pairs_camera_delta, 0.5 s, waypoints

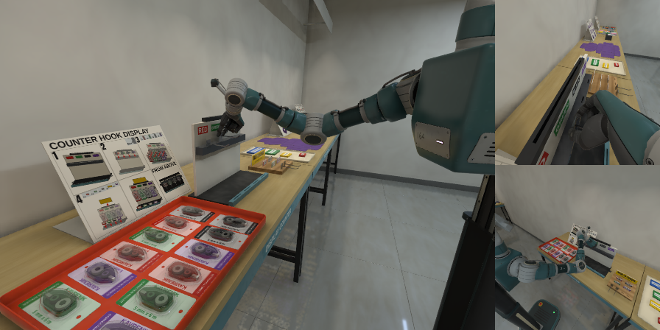R -106 -130 1000, -52 74 41, 43 -19 88, 9, tips 15 30 124, 15 63 125, 7 45 62, -10 42 56, -22 42 51. Base. Camera 400, 2 -96 -28

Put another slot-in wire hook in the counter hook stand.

position x=-2 y=+13 z=+0 rotation rx=+3.7 ry=+0.5 rz=-1.7 grip=-9 thumb thumb_x=+2 thumb_y=+19 thumb_z=-6 index index_x=+3 index_y=-19 index_z=-7 middle middle_x=+0 middle_y=+0 middle_z=+0 ring ring_x=+0 ring_y=+0 ring_z=+0 little little_x=+0 little_y=+0 little_z=+0 | base forward=+0 left=+0 turn_left=+0.0
